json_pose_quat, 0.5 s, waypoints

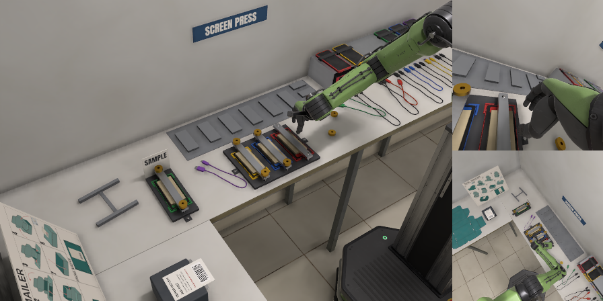R 273 -467 64, 1 -12 -99, -50 -86 10, 38, tips 14 21 125, 24 73 125, 6 73 126, -10 40 66. Base. Camera 1117 437 1128, -37 -61 -70, -85 52 -1
{"arm": {"position": [0.273, -0.467, 0.064], "rotation": [0.057, 0.964, -0.260, 0.021], "gripper": 0.038, "thumb": [0.014, 0.021, 0.125], "index": [0.024, 0.073, 0.125], "middle": [0.006, 0.073, 0.126], "ring": [-0.010, 0.040, 0.066]}, "base": [0.000, 0.000, 0.000]}

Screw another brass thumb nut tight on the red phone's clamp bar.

{"arm": {"position": [0.148, -0.412, 0.037], "rotation": [0.012, 0.984, -0.176, 0.002], "thumb": [0.015, 0.021, 0.125]}}
